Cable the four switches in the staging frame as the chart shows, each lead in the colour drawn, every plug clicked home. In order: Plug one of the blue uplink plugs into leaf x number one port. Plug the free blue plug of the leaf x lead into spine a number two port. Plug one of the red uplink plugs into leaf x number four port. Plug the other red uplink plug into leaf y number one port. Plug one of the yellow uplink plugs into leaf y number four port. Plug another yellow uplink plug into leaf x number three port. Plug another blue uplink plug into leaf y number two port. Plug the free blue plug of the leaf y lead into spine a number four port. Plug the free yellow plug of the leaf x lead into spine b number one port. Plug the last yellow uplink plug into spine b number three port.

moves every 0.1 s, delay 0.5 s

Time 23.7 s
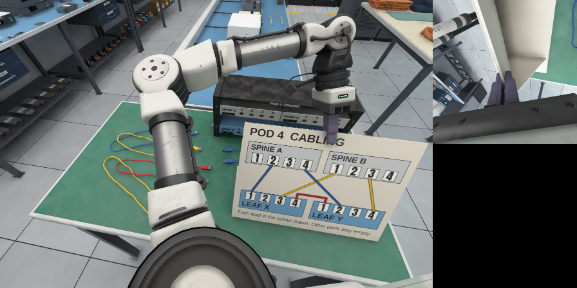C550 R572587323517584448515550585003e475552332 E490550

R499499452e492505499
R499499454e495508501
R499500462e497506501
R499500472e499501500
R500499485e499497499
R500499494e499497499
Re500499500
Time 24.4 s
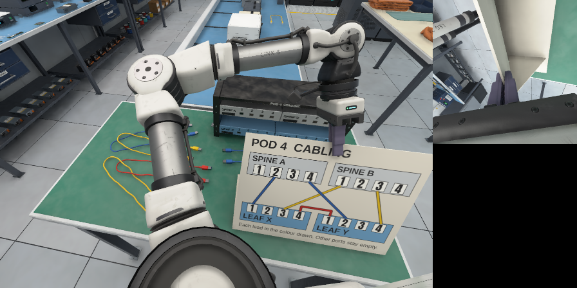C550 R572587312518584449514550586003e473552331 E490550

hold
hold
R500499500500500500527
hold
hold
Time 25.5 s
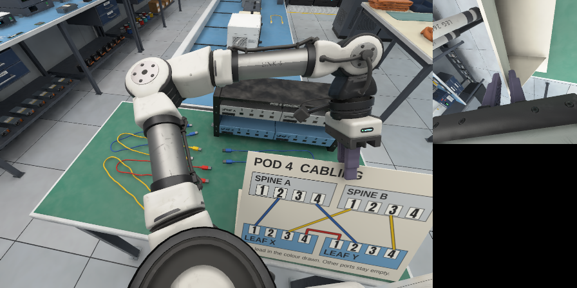C550 R572587300517584448515550586015e472553331 E490550

R493469520500499500508
R490462526501494499500
R489467524502488499505e485498494
R488474523503480499500
R486480522504473499494
R484488525506467500500e462495480
R481494527507462500500e460495476
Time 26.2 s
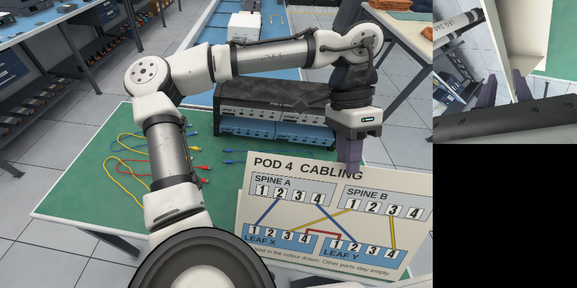C550 R570581304518584448514550586030e471552331 E490550

R480502529508460501500e460488470
R478508530508459502500e462483466
R477514529507460503500e470488471
R476517529506460503500e477497479
R475519529506459504500e484501486
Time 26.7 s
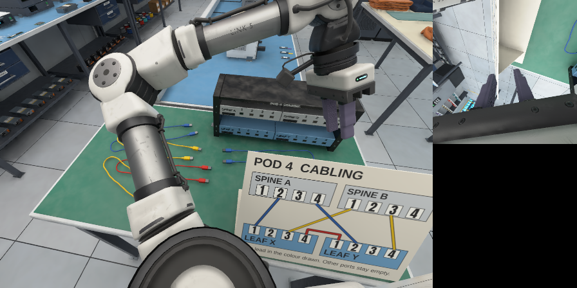C550 R565569314533586461488545588032e459549324 E490550

R474521529505459505500e491501491
R474522528504459506500e497500497
R473523527504459507500e502498501
R473524525503459507500e507502508
R472526525502459508500e511501511
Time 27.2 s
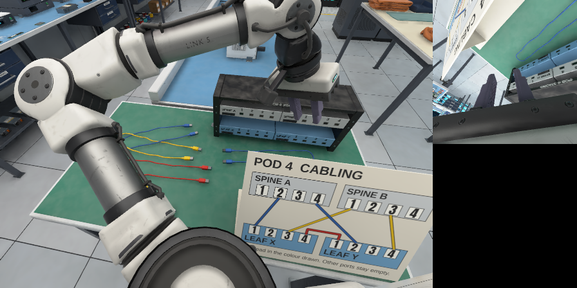C550 R555573329544590500432533565032e442544310 E490550

R471528524501459508500e514506516
R471529523500459508500e517501515
R472533521499459507500e518497513
R472536521498459507500e520495513
R474543519497461507500e519504516
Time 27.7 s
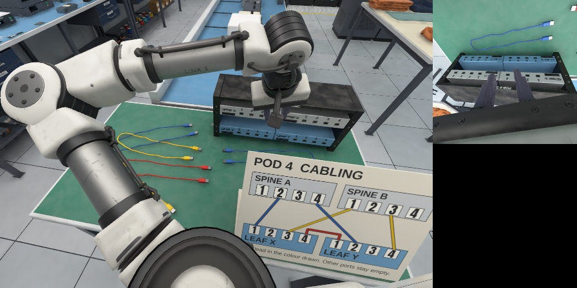C550 R540585344519592535402521499032e440545309 E490550

R476549517497464506500e518512518
R479554513497469505500e515518517
R482554511498475504500e513516514
R485552508498483502500e508520511
R488547506499491501500e501520507
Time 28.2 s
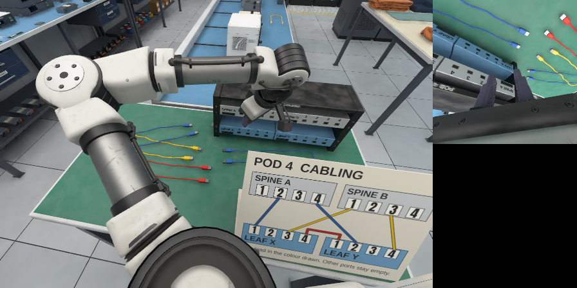C550 R526600356481592534424509435032e448545316 E490550

R493530503500496500500
hold
hold
hold
R500500500
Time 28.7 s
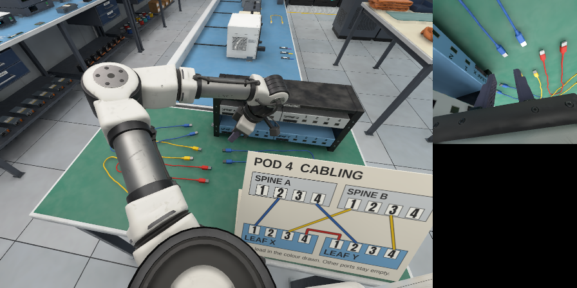C550 R516626362461591515464500407032e455553324 E490550

R500503500
R501513501
R503525503500499500500
R503529503
R502526502e504514505
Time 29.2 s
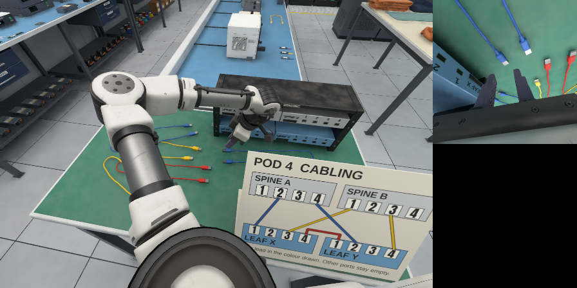C550 R514633363461591514468500405032e455557325 E490550

R501518501e503507503
R500512500
R500506500
hold
hold
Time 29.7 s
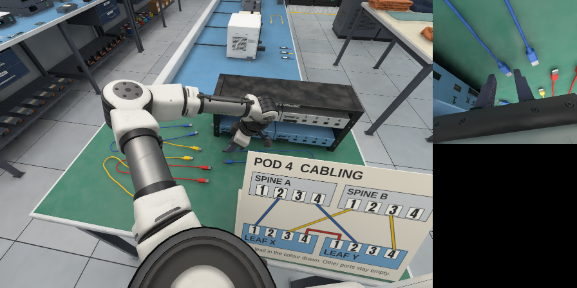C550 R515642364460591513468500405032e456562326 E490550

hold
R500501500500500500468
hold
hold
hold
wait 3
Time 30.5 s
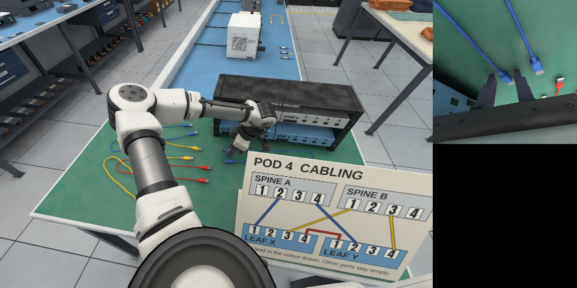C550 R515647364460591513468500405032e457564328 E490550

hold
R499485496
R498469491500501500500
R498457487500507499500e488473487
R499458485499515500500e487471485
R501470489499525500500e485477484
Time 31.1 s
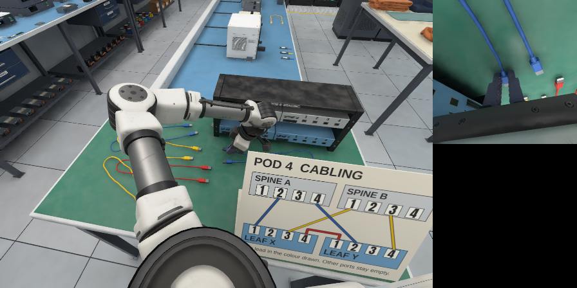C550 R515647364460591513468500405013e457564328 E490550

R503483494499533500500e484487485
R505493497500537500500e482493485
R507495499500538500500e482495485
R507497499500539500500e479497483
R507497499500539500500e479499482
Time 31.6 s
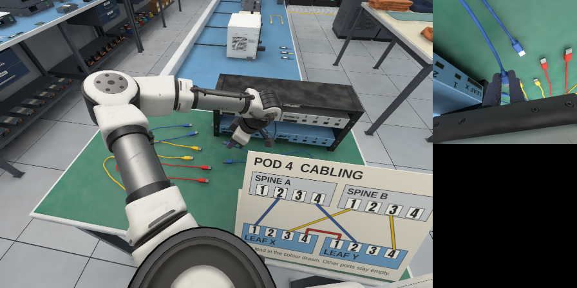C550 R515631359463591518456500410014e453555323 E490550

R508497498500538500500e479501482
R508499498500538500500e478504481
R508505503500536500500e481509485
R508513509500532500500e486514491
R507522517500520500500e495517502
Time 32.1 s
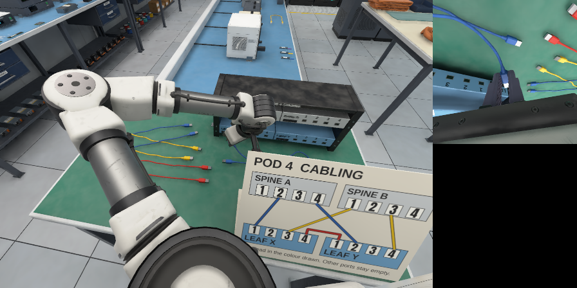C550 R517627358481591537411500455013e444551315 E490550

R505527519500509500500e502519509
R503519514e504512509
hold
hold
hold
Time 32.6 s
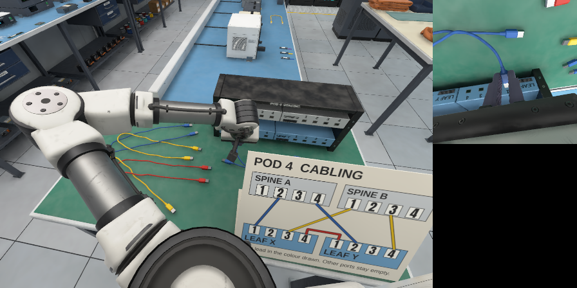C550 R522630359505591541401500514013e435554308 E490550

hold
R497499500500484500500
R493498500500468500500e516498514
R492498499500458500500e522499519
R491499499500458500500e522499518
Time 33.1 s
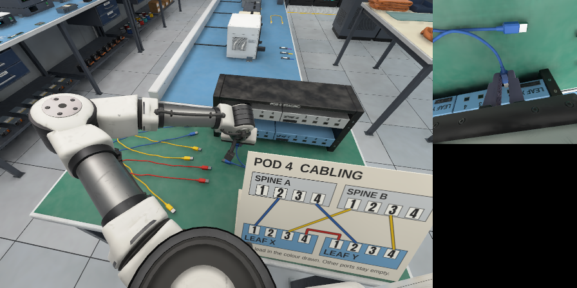C550 R523636364507591540401500517013e436559311 E490550

R491498498500458500500e520502517
R491500497501459500500e520503516
R493510497500464501500e519509516
R495522497500472501500e515516514
R497526499500483500500e510518510
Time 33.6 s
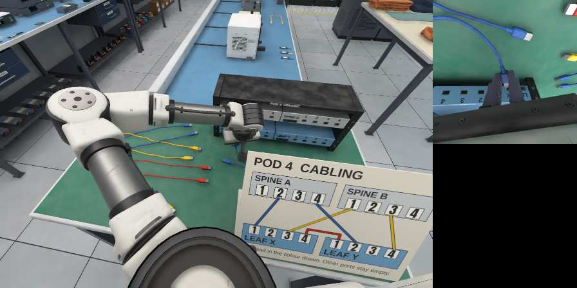C550 R520635364490591540403500475013e441558315 E490550

R499523499500493500515e503513505
R500513500
hold
hold
hold
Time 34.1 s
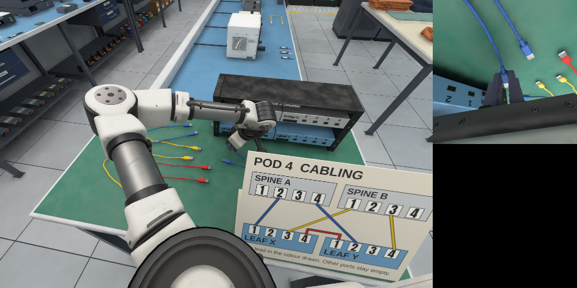C550 R516640362468591527434500425013e450562323 E490550

hold
R500498500
R500491500
R501482499500500500496
R503473497
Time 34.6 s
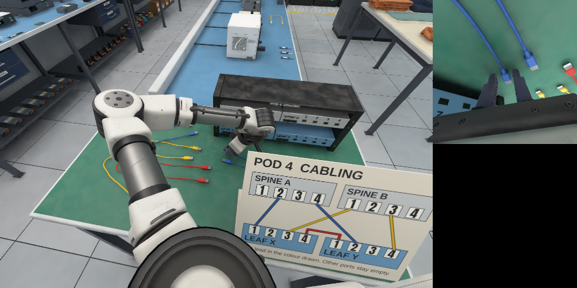C550 R516645362468591526436500423028e451566324 E490550

R505471496e500483497
R504480497
hold
R500500500500500500500
hold
R500500500
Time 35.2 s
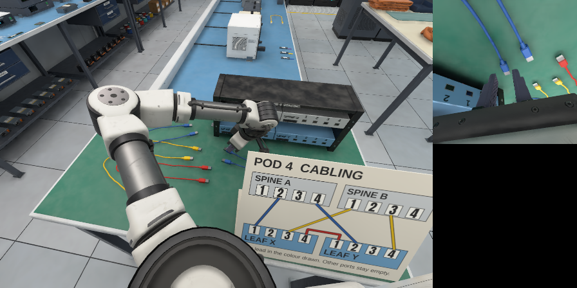C550 R517639362468591526436500423027e451563324 E490550

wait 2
R496513503500496500500
R493525506500493500500
R493531506500492500500
R496527504500495500500e503513504
R498520501
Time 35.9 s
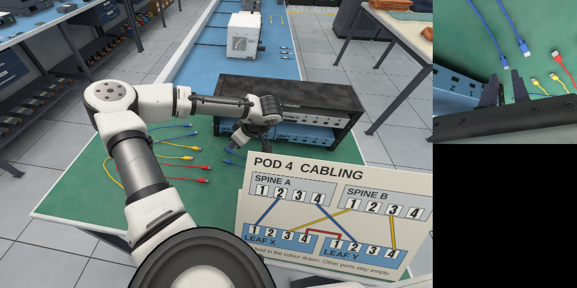C550 R518634361468591526436500423024e451560323 E490550

R499513500
R499507500
R500504500500500500476
hold
hold
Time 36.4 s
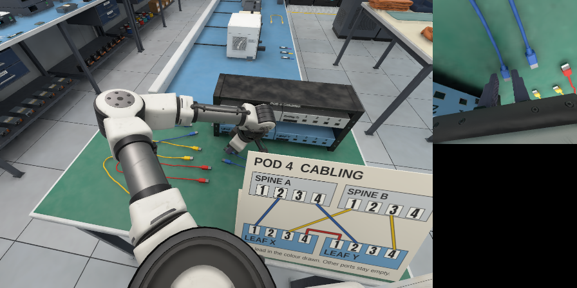C550 R516644363466591523443500418024e452566325 E490550

hold
hold
hold
hold
hold
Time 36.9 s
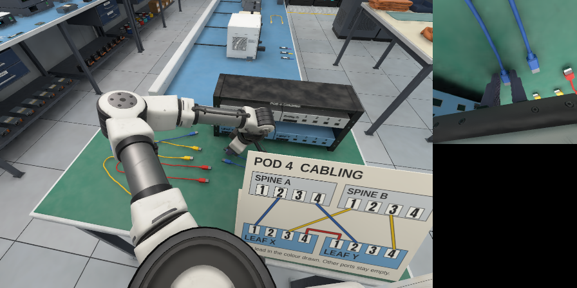C550 R515646363465591524444500417014e452567325 E490550

R498489496
R498472492500501499500e491483492
R498457488500507500500e488473488
R500456486500514500500e487471485
R503468492500525500500e483479483
R506483499500533500500e484488484
R508492503500537501500e482495485
R509494503500538500500e481497483
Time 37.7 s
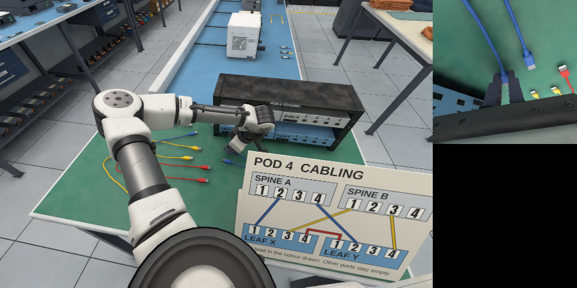C550 R515642361466591524443500418013e451564323 E490550

R509494503500539500500e480500482
R509496504500538500500e480502482
R509504508500536500500e485507487
R509513514500531500500
R507522519500520500500
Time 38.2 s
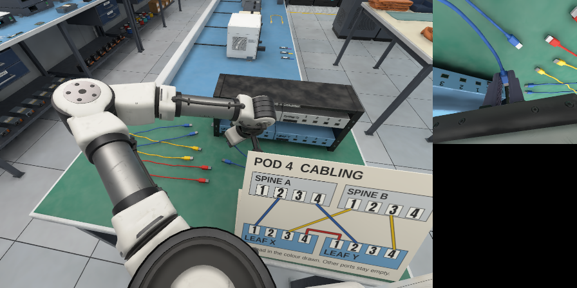C550 R517628359479591536414500450013e443556316 E490550

R505526520
R503519513
R501508506
hold
hold
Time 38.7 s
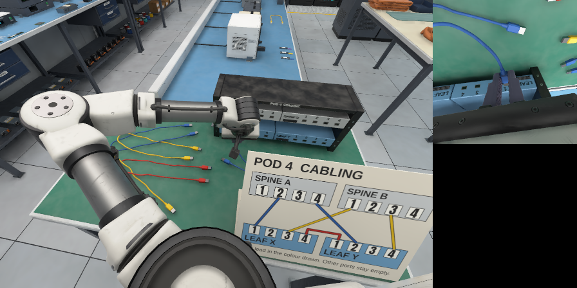C550 R521629362504591541400500510013e435558309 E490550

R501500505
R502501509
R503501511
R502501510
R501500509
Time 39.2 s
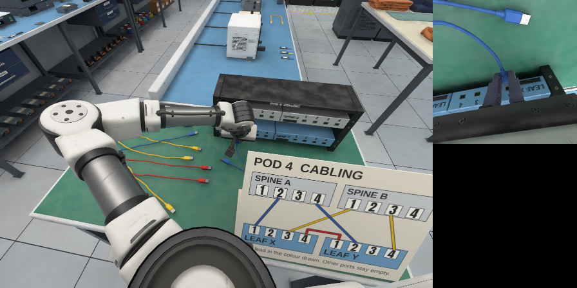C550 R523636368507591541401500517013e436563312 E490550

R501500508500501500500e504498503
hold
hold
hold
R500500504
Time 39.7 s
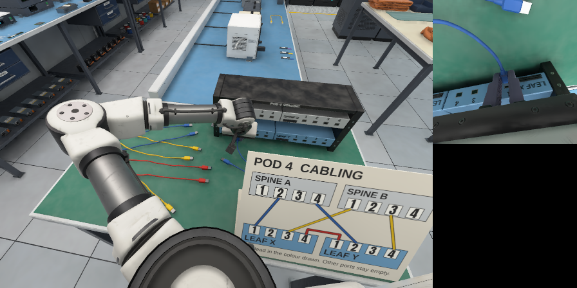C550 R524637372507591541401500517013e438564314 E490550

R500500508
R500500511
R500498512
hold
hold
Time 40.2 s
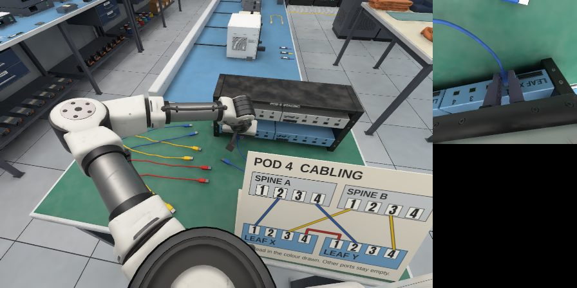C550 R524637374507591541402500517013e438564314 E490550

R498499503
R497499499
R497498498
hold
R498498499
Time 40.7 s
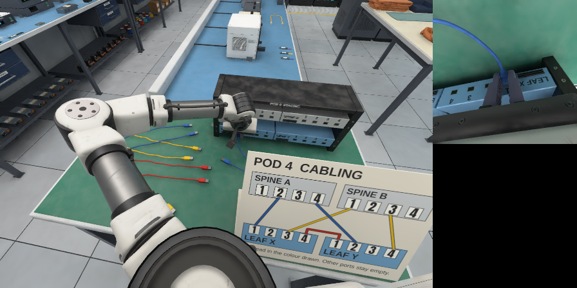C550 R525637376507592539402500518013e440565316 E490550

hold
hold
hold
R498498500500499500511
hold
hold
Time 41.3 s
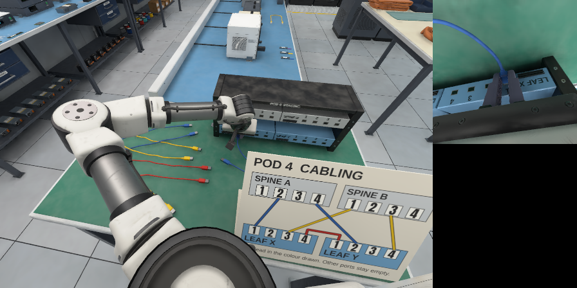C550 R524637375508591540402500518013e439565315 E490550

hold
hold
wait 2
R498484491e497487494
R497469482500499500500
R495461474501495500500
